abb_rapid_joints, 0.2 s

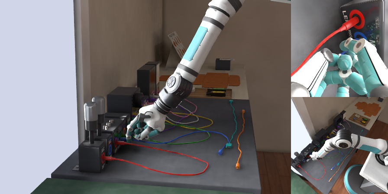R joints -27 69 81 75 -18 21, 729 265 36, 61 -1 -79, 22 -96 19, 21, tips 0 18 119, 14 -4 147, 9 13 147, 17 -13 99, 23 8 77. Torso joints 812. Base. Camera 407 1730 519, 18 -96 -21, -98 -19 0
MoveAbsJ [-27.5,69.4,80.8,75.3,-17.8,20.6], vmax, fine, tool0;
g_MoveTo 20.7;
Set_thumb [0.0,17.6,119.4];
Set_index [13.8,-4.2,146.5];
Set_middle [8.9,13.3,146.9];
Set_ring [17.2,-12.9,98.5];
Set_little [22.7,7.7,76.7];
Set_torso [812.5];
Set_base [0.0,0.0,0.0];

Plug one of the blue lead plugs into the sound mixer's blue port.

MoveAbsJ [-27.3,69.5,80.0,76.7,-17.7,19.1], vmax, fine, tool0;
g_MoveTo 26.0;
Set_thumb [0.0,27.7,100.5];
Set_index [4.7,7.5,142.1];
Set_middle [13.0,-0.7,143.5];
Set_ring [12.5,-17.1,93.5];
Set_little [20.3,6.7,93.5];
